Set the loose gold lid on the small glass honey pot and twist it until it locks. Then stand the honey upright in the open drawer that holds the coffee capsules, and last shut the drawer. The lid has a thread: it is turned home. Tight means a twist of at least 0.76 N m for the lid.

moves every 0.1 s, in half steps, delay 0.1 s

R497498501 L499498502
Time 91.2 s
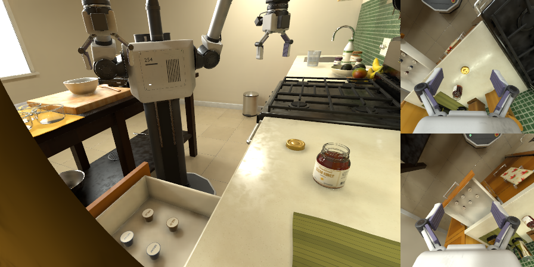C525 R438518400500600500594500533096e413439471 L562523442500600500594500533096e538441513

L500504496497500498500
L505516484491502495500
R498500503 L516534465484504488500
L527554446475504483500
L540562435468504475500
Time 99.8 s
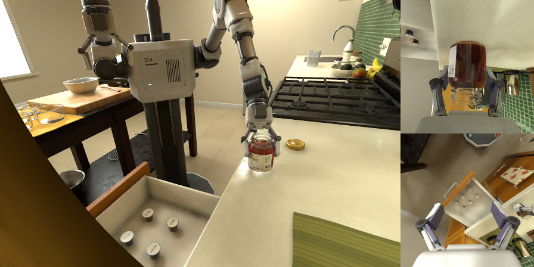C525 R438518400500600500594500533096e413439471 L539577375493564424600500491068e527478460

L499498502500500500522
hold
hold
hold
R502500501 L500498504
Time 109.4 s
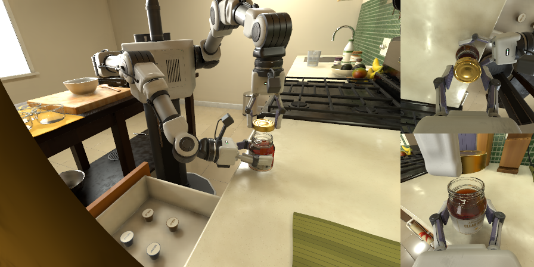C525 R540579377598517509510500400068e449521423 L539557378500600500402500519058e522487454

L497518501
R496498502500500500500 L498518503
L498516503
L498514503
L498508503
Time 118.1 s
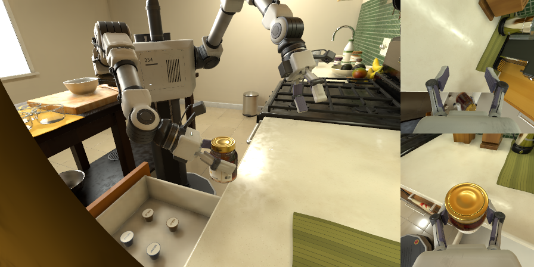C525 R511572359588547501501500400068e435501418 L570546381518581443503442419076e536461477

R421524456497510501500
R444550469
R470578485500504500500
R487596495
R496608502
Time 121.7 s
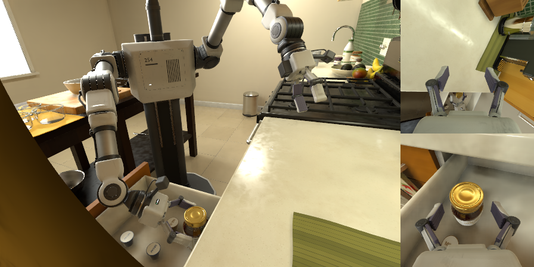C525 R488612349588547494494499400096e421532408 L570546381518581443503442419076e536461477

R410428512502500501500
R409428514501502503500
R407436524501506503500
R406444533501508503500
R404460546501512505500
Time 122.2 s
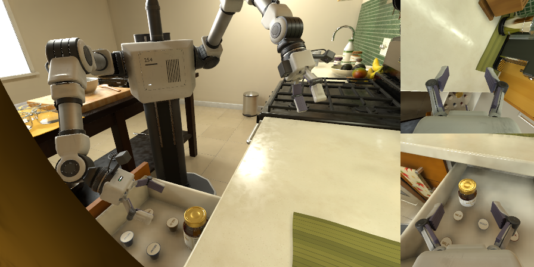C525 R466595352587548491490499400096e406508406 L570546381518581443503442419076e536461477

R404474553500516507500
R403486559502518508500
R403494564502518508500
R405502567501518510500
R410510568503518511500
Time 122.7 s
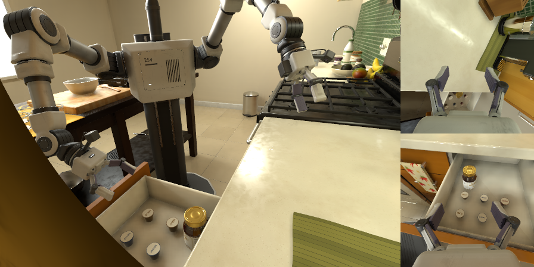C525 R442589364583552478476498403096e383491410 L570546381518581443503442419076e536461477

R418528568505518512500
R430546568506518513500
R454566559509516512500
R479580548509512512500
R500574532507508511500
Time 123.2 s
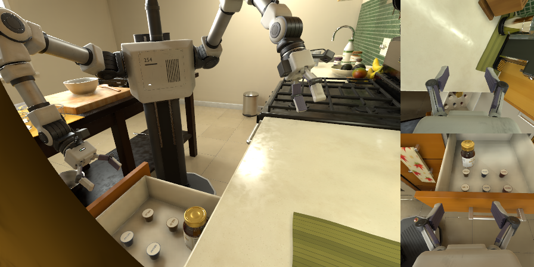C525 R423597380574559468461498408096e361491415 L569546381518581443503442419076e536462476

R509552519505506507500
R507526511
R503508506
R500500504
hold
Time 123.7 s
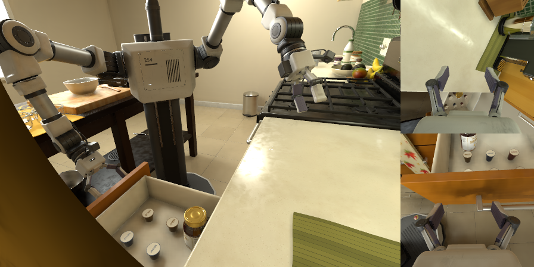C525 R424609384569564467457500410096e368498410 L570546381518581443503442419076e536462476

hold
hold
hold
R503498502
hold
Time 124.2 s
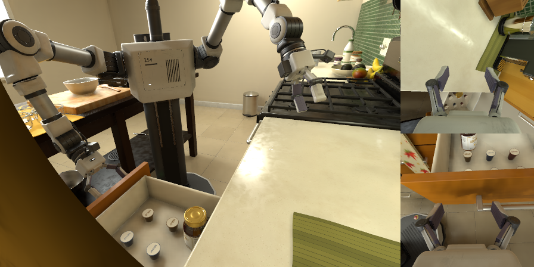C525 R424609384569564467457500410096e368498410 L570546381518581444503442418076e536462476

hold
hold
R504498500
R511498497
R523498493
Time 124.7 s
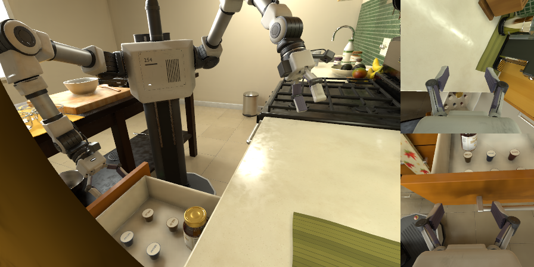C525 R425609384569564467457500410096e369498410 L569546381518581443503442419076e536462476

R530498488
R539496485
R546498481
R561498475
R576498465500500500500
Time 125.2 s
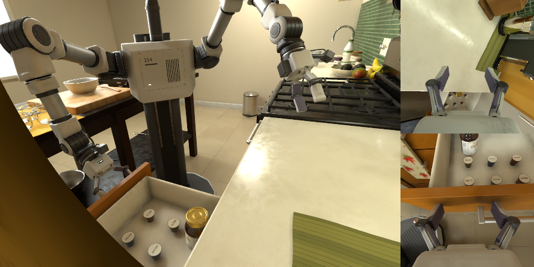C525 R433609380569564467457500410096e381497408 L569546381518580443503442419076e536462476

R591498458
R601498455
R604498452
R604496452
R604496452
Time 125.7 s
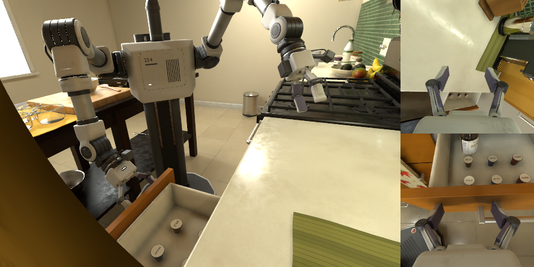C525 R457610369569565467457500410096e408499409 L570546381518581444503442419076e536462476

R604496452
R604496452
R604498452
R601498455
R595498456
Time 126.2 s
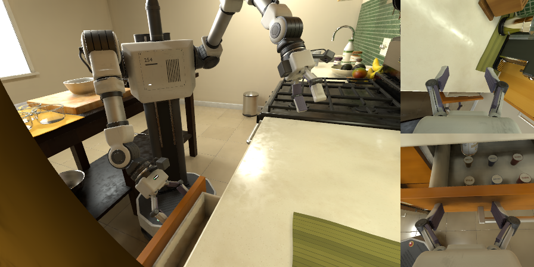C525 R484609356569565468457501410096e428506413 L570546381518580443503442419076e536462476

R586496460
R577496464
R567496469
R555498474
R543498479
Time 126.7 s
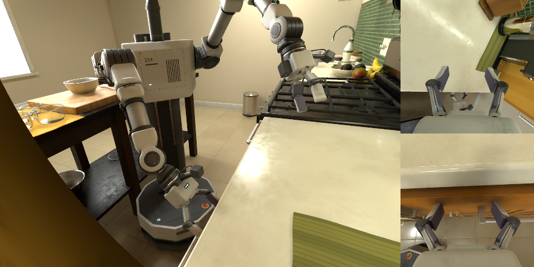C525 R504609347569565468457501410096e438519416 L570546381518580443503442419076e536461477

R532498484
R519498491
R507498495
R503498499
hold
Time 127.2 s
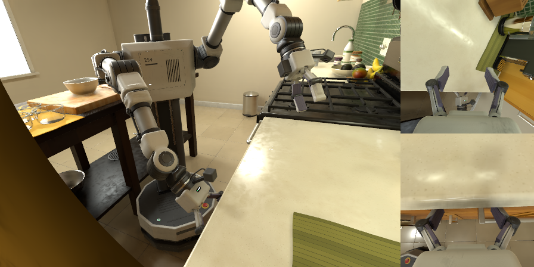C525 R510609344569565468457500410096e440527417 L569546382518580443503442419076e536461477

hold
hold
hold
R493498505
R478496510
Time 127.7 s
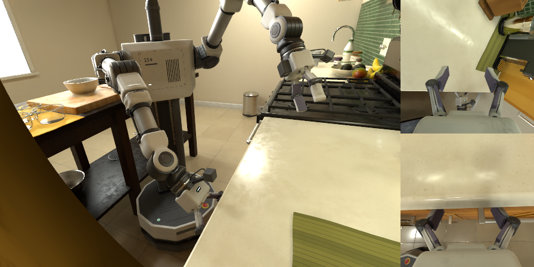C525 R510609344569565467457500410096e440527417 L569546381518580443503442419076e536462476

R451486525
R428472537
R414458545
R414454545 L495496504
R430462536
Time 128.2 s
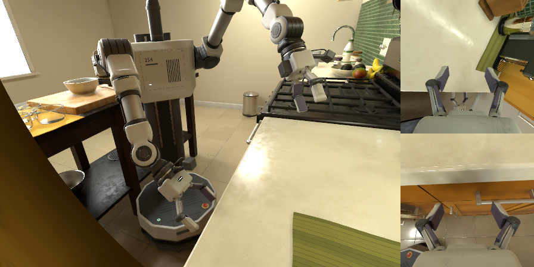C525 R496604350569564466456500410096e437512416 L570546381518580443503442419076e536461477

R453474526
R475488515
hold
hold
hold
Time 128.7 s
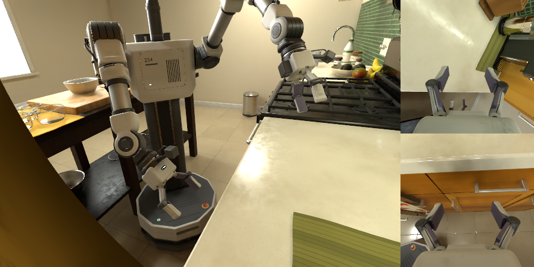C525 R488599354569564467457500410096e432501416 L570546381518581443503442418076e536462476

hold
hold
R496498502
hold
R496498502
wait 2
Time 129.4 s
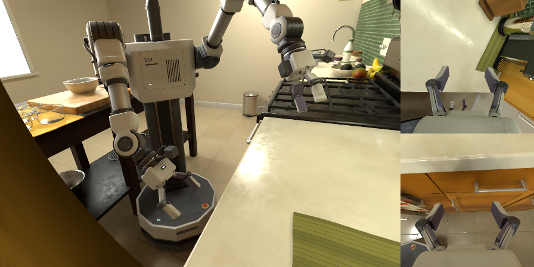C525 R488599354569565467457500410096e432501416 L570546381518581443503442419076e536461477

R498498503
hold
hold
hold
hold
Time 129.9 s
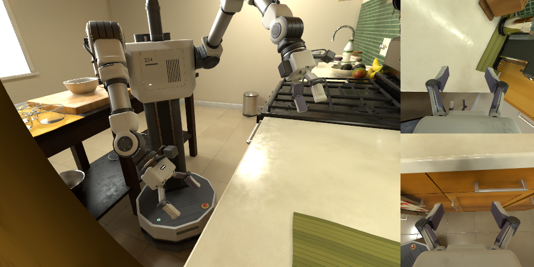C525 R488599354569565467457500410096e432501416 L570546381518581443503442419076e536461477

done
